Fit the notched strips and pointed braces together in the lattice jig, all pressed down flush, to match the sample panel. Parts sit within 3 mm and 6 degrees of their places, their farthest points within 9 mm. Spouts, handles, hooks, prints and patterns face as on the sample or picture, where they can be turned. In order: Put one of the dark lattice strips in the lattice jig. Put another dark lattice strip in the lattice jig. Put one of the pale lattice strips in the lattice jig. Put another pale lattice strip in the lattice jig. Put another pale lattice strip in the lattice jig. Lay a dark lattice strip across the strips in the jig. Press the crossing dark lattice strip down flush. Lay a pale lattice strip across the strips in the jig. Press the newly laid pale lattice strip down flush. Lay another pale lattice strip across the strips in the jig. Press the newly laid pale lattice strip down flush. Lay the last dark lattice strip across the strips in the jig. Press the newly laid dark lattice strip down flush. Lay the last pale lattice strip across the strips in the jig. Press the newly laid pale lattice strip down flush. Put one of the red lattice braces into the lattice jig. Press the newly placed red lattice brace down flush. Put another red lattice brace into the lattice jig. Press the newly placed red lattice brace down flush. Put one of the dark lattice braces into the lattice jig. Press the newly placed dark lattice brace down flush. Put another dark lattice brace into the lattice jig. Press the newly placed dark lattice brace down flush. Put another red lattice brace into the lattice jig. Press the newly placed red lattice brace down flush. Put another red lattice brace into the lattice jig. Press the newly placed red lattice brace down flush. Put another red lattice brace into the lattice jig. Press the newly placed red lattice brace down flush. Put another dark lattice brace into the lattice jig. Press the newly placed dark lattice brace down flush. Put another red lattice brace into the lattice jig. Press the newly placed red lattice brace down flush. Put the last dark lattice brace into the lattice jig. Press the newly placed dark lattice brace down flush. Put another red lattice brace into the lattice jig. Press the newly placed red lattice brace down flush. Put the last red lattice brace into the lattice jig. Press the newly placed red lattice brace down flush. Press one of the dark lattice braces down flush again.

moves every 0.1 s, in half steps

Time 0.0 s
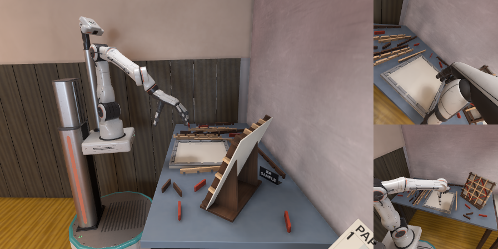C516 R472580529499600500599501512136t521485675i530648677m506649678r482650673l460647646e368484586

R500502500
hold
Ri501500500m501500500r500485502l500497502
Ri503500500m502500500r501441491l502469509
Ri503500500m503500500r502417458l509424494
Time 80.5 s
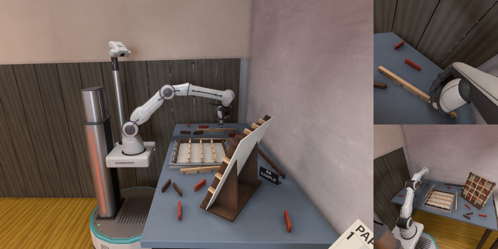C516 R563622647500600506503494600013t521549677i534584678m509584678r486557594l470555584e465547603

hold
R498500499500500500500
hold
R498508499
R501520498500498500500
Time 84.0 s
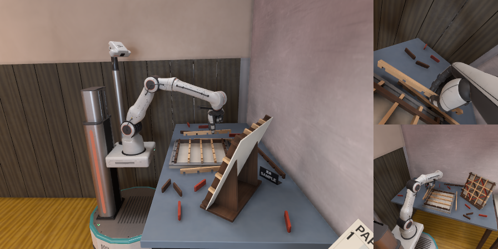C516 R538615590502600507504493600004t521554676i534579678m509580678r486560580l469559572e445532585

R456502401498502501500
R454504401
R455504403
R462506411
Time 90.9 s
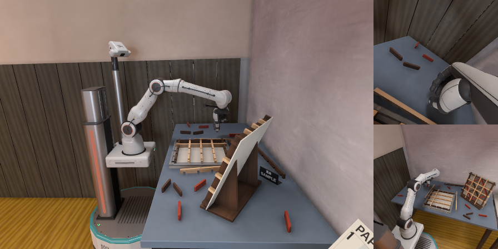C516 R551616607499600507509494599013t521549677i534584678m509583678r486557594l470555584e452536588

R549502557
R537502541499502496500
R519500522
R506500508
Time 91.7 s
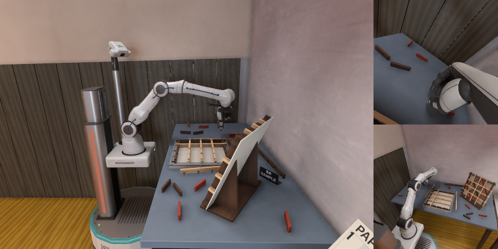C516 R558616614500600506510494599013t521549677i534584678m509583678r486557594l470555584e458540591

B515481500
B524469500
R501504496 B530461500
B532459500
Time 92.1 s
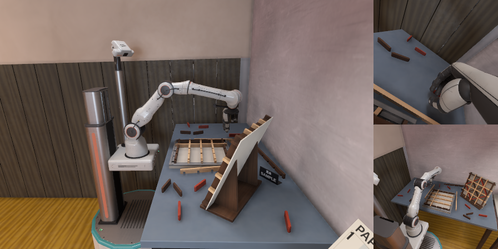C516 R568616600500600506510494599013t521549677i534584678m509583678r486557594l470555584e466540579

B530462500
B522471500
B512484500
hold
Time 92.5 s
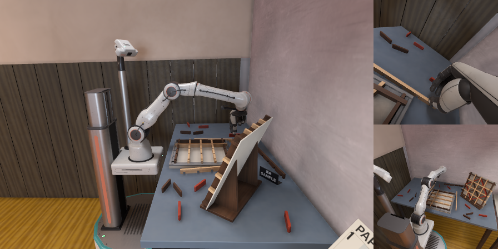C516 R576616588500600506510494599013t521549677i534584678m509583678r486557594l470555584e476541565

hold
hold
hold
hold
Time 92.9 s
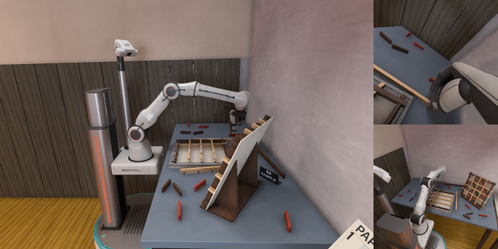C516 R575616589500600506510494599013t521549677i534584678m509583678r486557594l470555584e476540566

R500526500
R501550498
R501552498
R500534500
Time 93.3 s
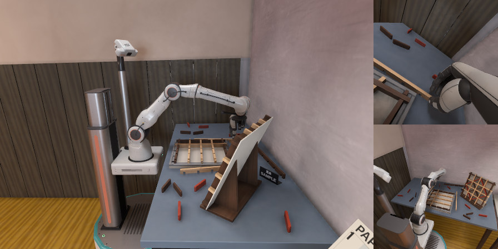C516 R576625589500600506510494599013t521549677i534584678m509583678r486557594l470555584e477542566

R500526500
R500526500
R498522499
R498518499
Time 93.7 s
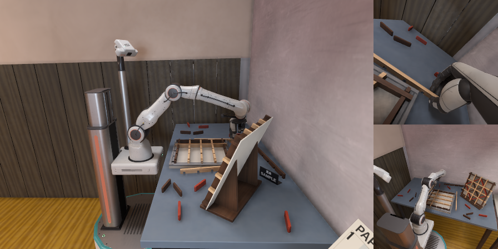C516 R576630589500600506510494599013t521549677i534584678m509583678r486557594l470555584e478543565

hold
hold
hold
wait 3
R498500501
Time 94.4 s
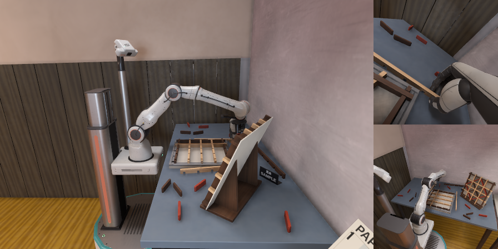C516 R576630589500600506510494599013t521549677i534584678m509583678r486557594l470555584e478543565

hold
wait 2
Rt500505500i500496500m500495500
hold
Rt500505500i500495500m500495500
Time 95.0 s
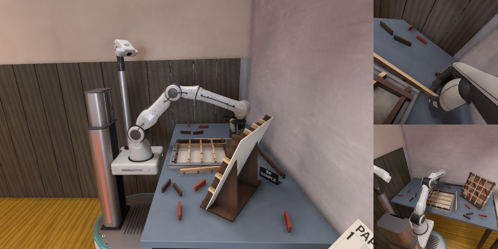C516 R576630589500600506510494599008t521552677i534581678m509581679r486557594l470555584e478543566

Rt500502499i499500500m500498499
Rt500508497i499498499m500496498r500500498l500500499
Rt501513496i499495498m500494497r500500496l501500496
Rt501517494i499493497m499492496r500500496l501501496
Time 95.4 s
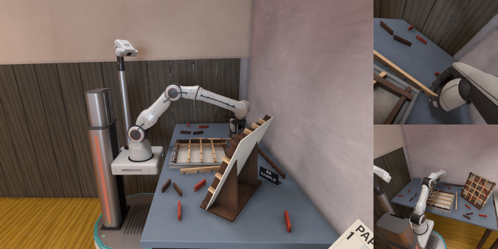C516 R576630589500600506510494599006t522553677i534581678m509580678r486557592l470555583e478543566

Rt501516495r500500496l501501496
R502502499r500500496l501501496
R506502500i498493498r500500496
R515500498r500501496l500501497
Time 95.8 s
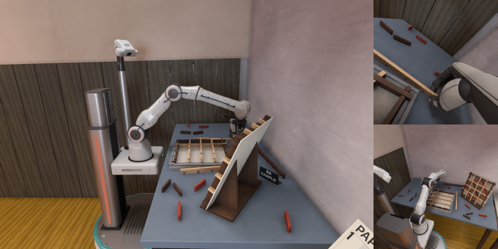C516 R576630589500600506510494599005t522553676i534580677m508580678r486557587l470557578e479543565

R526500497r500501496l500501497
R534502497
R538502498r499501496l500501497
R538502496
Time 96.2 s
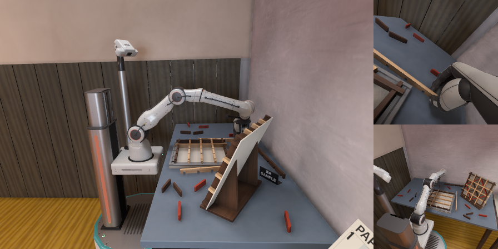C516 R583630588500600506510494599005t521553677i533580678m508579678r486558582l470558574e485550565

R536502495
R530500496r500502499l500501499
R519500497
R511502499
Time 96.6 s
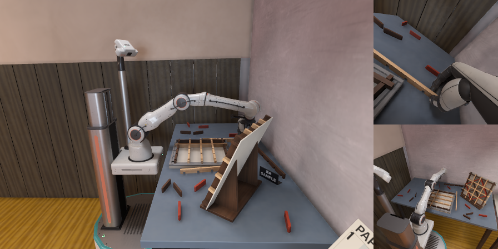C516 R590630588500600506510494599005t521553677i533581678m508579678r486560580l469559572e490557564

Rr499502499
hold
hold
Rt500508498i500496499m500496499
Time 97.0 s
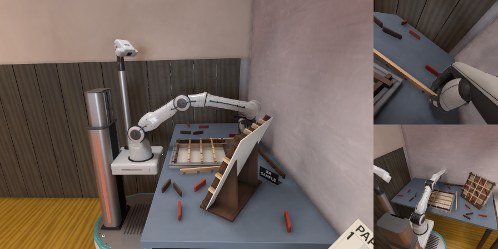C516 R591630588500600506510494599006t521553677i534581678m509580678r485561580l469560572e491558564

Rt501500500i500499500m500499500r500499500
Rt500499500i500501500m500501500
Rt500499500i499502500m500502500
Rt500499500i500503500m500503500
Rt500498500
hold
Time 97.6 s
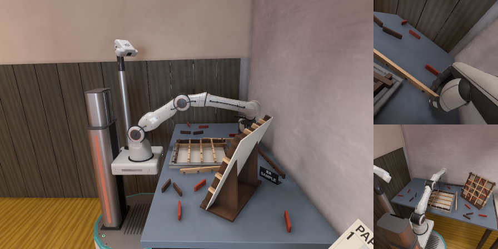C516 R591631587500600506510494599012t521550677i533584678m509583678r485560580l469560572e491558564

Ri500499500r501497504l500499502
Ri500499500r500498509l501497507
Rr500500507l501498505
R498498499r500499504l501498508
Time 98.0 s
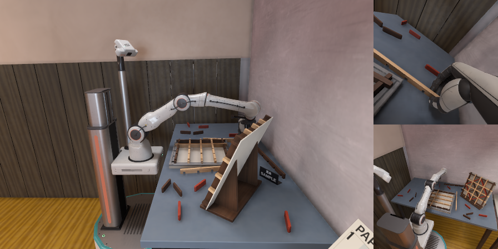C516 R591631588500600506510494599012t521550677i533583678m509583678r486558587l469557578e491558564

R500494500r500500503l501499506
R500486500r500500503l501499505
R498480499r500500503
R498472499r500500503
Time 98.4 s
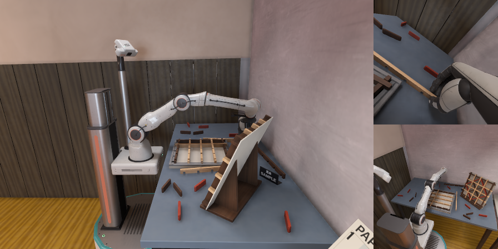C516 R591627588500600506510494599012t521550677i533583678m509583678r486557591l470556584e490558564

R498464499
R498470501r500500502
hold
R498500499
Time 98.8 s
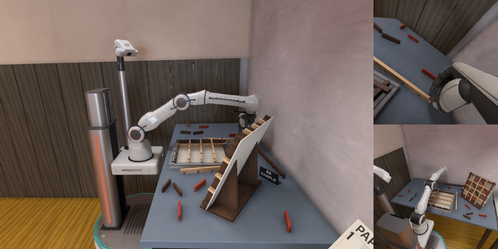C516 R591622588500600506510494599012t521550677i533583678m509583678r486557593l470556584e490557564

hold
hold
R477500502500502500500
R453500506500504500500
R435496510500504500500
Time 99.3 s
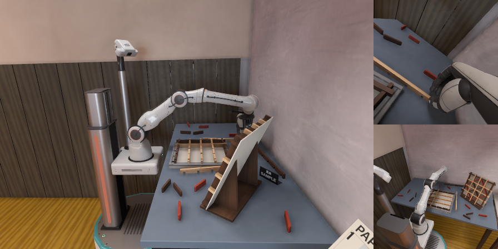C516 R586622588500600506512494599012t521550677i533583678m509583678r486557593l470556584e485550565

R431500511500504500500
R440500509500504500500
R453500506
R475500502
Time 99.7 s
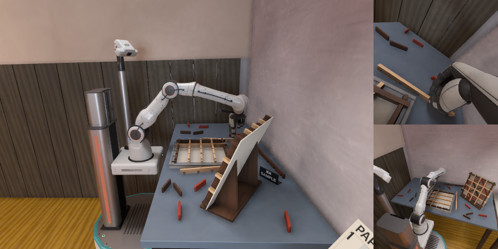C516 R574622590501600506514494599012t521550677i533583678m509583678r486557593l470556584e473538566

hold
hold
hold
R499512502
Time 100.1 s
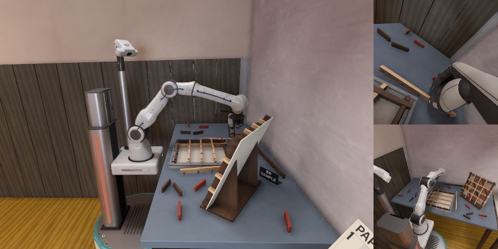C516 R573622590501600506514494599012t521550677i533583678m509583678r486557593l470556584e473538566

R499524502
R499532502
R500530500
R500526500
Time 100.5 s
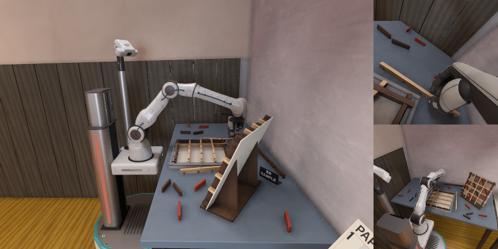C516 R573627590500600506514494599012t521550677i533583678m509583678r486557593l470556584e474539566

R500520500
R498512499
hold
hold
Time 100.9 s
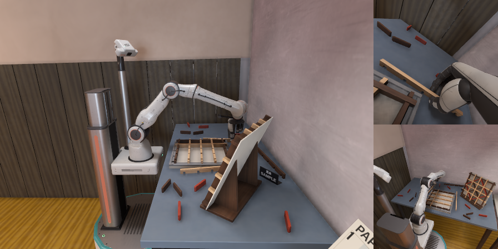C516 R573630590500600506514494599012t521550677i533583678m509583678r486557593l470556584e475540566

hold
Rt500504500i500497500m500496500
Rt500506500i500495500m500494500
Rt500506500i500494500m500494500
Rt500502499i500499499m500498499
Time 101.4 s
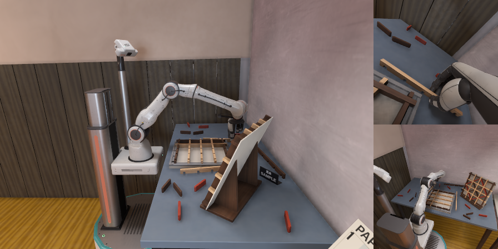C516 R573630590500600506514494599007t521551678i534580679m509580679r486557593l470556584e475540566

Rt501512496i499495498m500494497r500500498l500500499
Rt502523491i498491496m500490494r500500496l501500496
R500496500t503529489i497487495m499487493r500500496
R499472498r500500496l501501496
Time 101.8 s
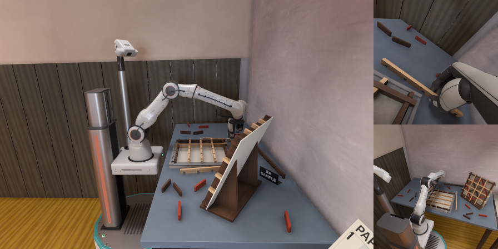C516 R573630590500600506514494599005t522554676i534580678m509579678r486557590l470556581e475540566

R493444494i497486495r500500496l501501496
R475432477m499487494r500501496
R455440459500498500500r500501496l500501497
R439462442502496501500r499501496l500501497
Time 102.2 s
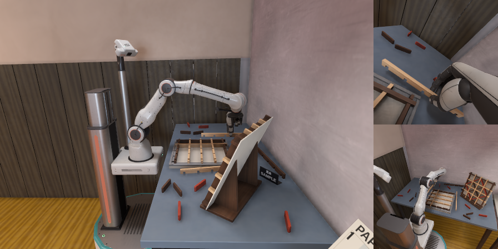C516 R568617586501600506513494599004t522553677i533579678m508579678r486558585l470557577e468535565

R429486431502496501500
R423500426499496502500r499501497l500501497
R424504428499496502500
R424504428499496502500r500502498l500501498
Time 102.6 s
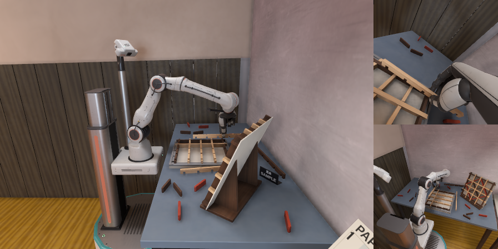C516 R555615573502600507511493599004t522553677i533579678m508579678r486558582l469558574e457528562

R424504426499496502500
R426502429499494504500
R426504427497494503500r500502499
R426504429
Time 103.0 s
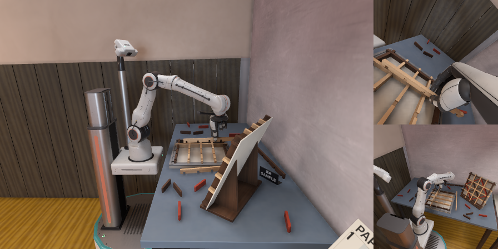C516 R537615555503600507507493599004t522553677i533579678m508579678r486560580l469559572e448525560

R431506434499496502500
R449512451
R467520468499498504500
R485518486
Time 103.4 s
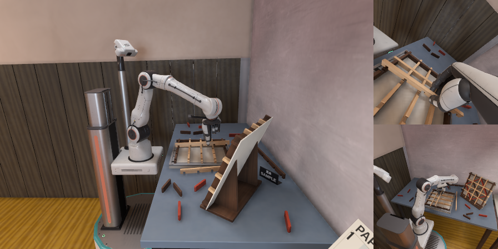C516 R526616545503600507506492600004t522553677i533579678m508579678r486561580l469559572e443523558

R495510497
hold
hold
R498508499499494502500
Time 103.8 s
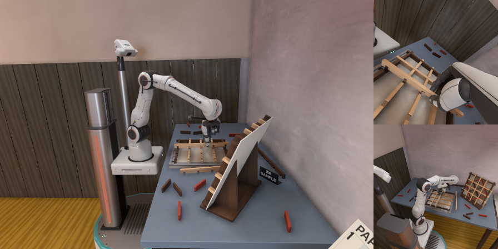C516 R525618544502600507505493600004t522553677i533579678m508579678r486561580l469559572e444524558

R498514499501492504500
R499518502501494502500
R500516500
R499514498
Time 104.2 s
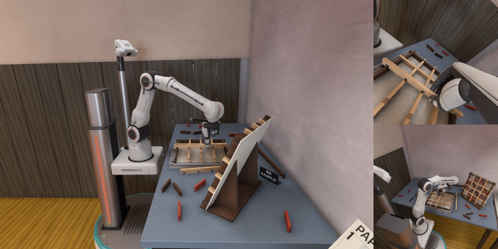C516 R525621544500600507501493600004t522553677i533579678m508579678r486561580l469559572e446525556

R497512497
R498508501
R501508504
R499508502
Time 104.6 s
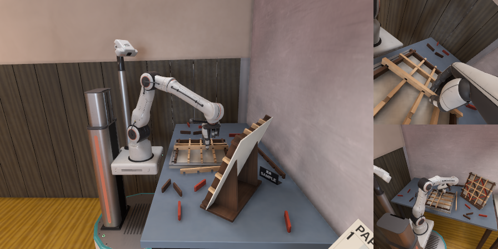C516 R525622544500600507501493600004t521553677i533579678m508579678r486561580l469559572e447525556

R500512500499500502500
R499512498
R501516498501500504500
R501516498501500504500
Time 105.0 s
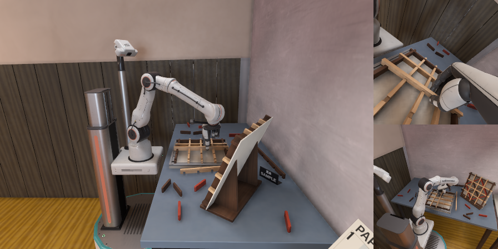C516 R525624544498600507502493600004t521553677i533579678m508579678r486561580l469559572e448526556

R500516500
R500508500499500502500
hold
hold
